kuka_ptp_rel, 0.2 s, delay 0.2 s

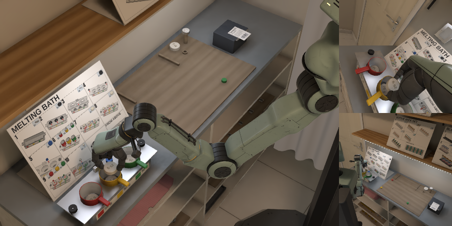R joints -8 37 104 -8 -105 8, 719 85 114, -1 0 -100, 100 -8 -1, 24, tips 20 25 149, 20 83 150, 8 53 80, -13 50 71. Torso joints 561. Base. Camera 479 1081 1422, 3 -69 -72, -100 -4 0

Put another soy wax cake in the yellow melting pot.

GRIP(8.8)
